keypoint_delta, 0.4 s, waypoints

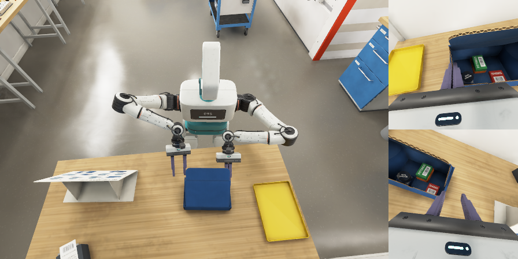R -109 1017 370, -1 76 -65, -98 -15 -16, 50. L 162 1036 318, -1 59 -81, -100 -2 -1, 2. Base. Camera 1960, -2 84 54, 100 2 0

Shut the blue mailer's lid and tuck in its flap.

R493448498455500488500433452 L500500500504501500495500500
